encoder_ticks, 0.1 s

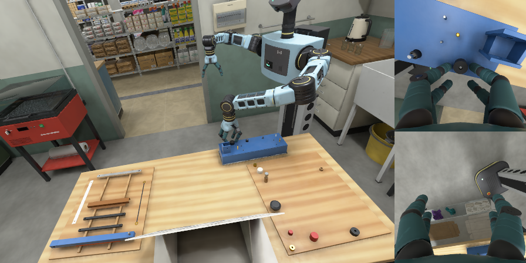R joints 114 87 -100 126 -81 100 69, 362 -341 239, 0 0 -100, -87 50 0, 112, tips 19 -66 131, 19 66 131, -19 66 131, -19 -66 131. L joints 87 37 -101 83 -90 76 44, 531 179 80, 0 -1 -100, 100 -4 0, 30, tips 19 23 131, 19 -23 132, -19 -23 131, -19 22 131. Torso joints 720. Base. Camera 925 904 770, -23 -77 -60, -91 39 -14
3345,3036,908,3476,1129,3191,2838,112,19,-66,131,19,66,131,-19,66,131,-19,-66,131,3041,2468,893,2997,1020,2917,2554,30,19,23,131,19,-23,132,-19,-23,131,-19,22,131,720,0,0,2048

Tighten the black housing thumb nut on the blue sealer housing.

3345,3036,908,3476,1129,3191,2837,112,19,-66,131,19,66,131,-19,66,131,-19,-66,131,3042,2466,893,2997,1021,2919,2554,23,19,18,131,19,-18,132,-19,-18,131,-19,18,132,720,0,0,2048
